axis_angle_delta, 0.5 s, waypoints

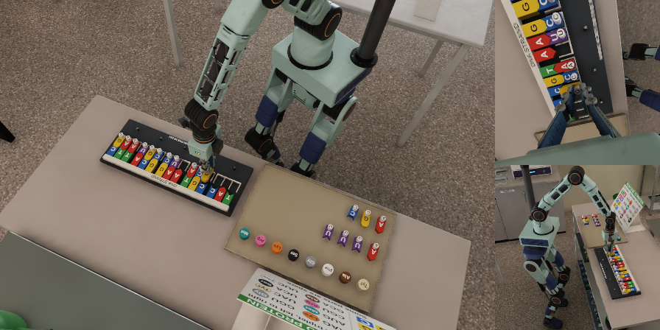R 497 6 83, 0 -1 -100, -93 -35 1, 13. Base. Camera 857 513 1188, -36 -33 -87, -71 71 2

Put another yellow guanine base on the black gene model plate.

position: 0.0 0.0 -0.4; rotation: 0.36 -0.34 0.87 0.7; gripper: 0.8
base: 0.0 0.0 0.0
